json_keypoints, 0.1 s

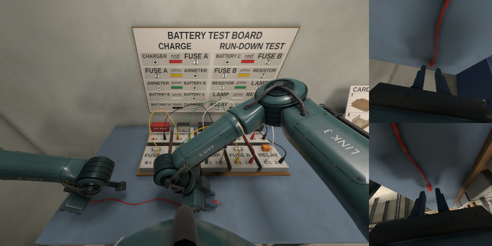R 276 -87 31, -4 -64 -77, 100 -5 -1, 24. L 278 344 33, 1 65 -76, -100 2 1, 24. Base. Head 0 38. Camera 116 0 469, 79 0 -62, 0 -100 0
{"right": {"points": [280.6, -10.8, 123.3, 254.2, -86.1, 31.0, 298.6, -88.2, 30.8]}, "left": {"points": [276.6, 266.2, 124.3, 256.2, 344.2, 32.8, 299.9, 343.1, 32.6]}, "base": [0.0, 0.0, 0.000], "head": [0.002, 0.664]}

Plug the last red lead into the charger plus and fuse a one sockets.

{"right": {"points": [280.6, -12.3, 111.8, 254.1, -87.5, 19.4, 298.5, -89.7, 19.1]}, "left": {"points": [276.3, 266.3, 112.6, 255.8, 344.2, 21.0, 299.5, 343.1, 20.7]}, "head": [0.001, 0.662]}
